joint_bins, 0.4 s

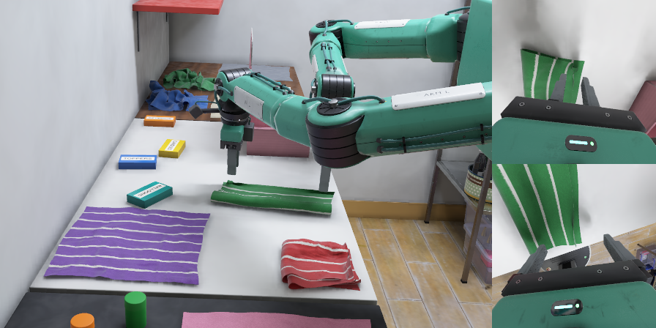R joints 79 39 -97 126 75 -92 95, 422 -149 63, 0 -14 -99, -11 -98 14, 110. L joints 74 -8 -82 57 75 -83 56, 638 -176 59, 0 -14 -99, -12 -98 14, 29. Torso joints 617. Base. Camera 612 1064 570, 0 -93 -38, -100 -1 4

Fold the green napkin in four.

127 129 128 129 126 130 128 255 128 127 127 127 127 128 128 68 128 128 128 128
